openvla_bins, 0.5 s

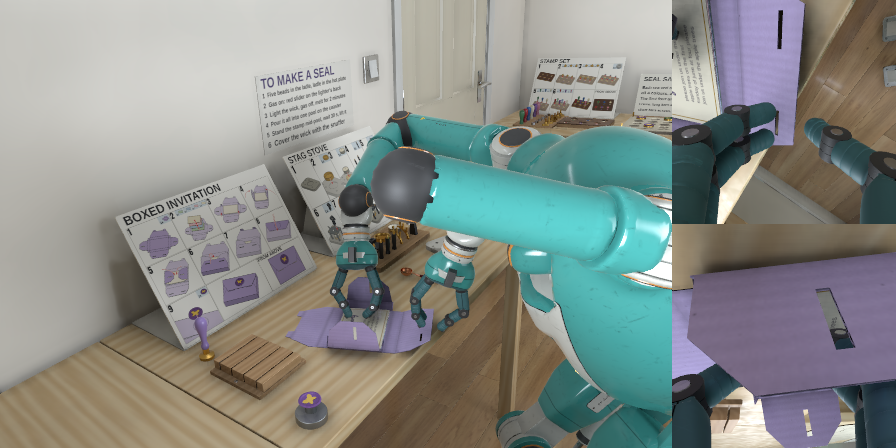R 46 183 1096, 2 100 -10, 96 -4 -28, 24, tips 0 -21 146, 12 20 146, -12 20 147. L 183 185 1000, -24 87 43, 94 31 -11, 22, tips 0 24 145, 12 -14 146, -12 -15 147. Base. Camera 607, -7 -93 -37

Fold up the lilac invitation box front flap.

128 128 128 128 128 128 55 128 128 128 128 128 128 128 128 128 115 135 134 128 128 128 26 128 125 129 128 129 129 128 130 129 128 128 128
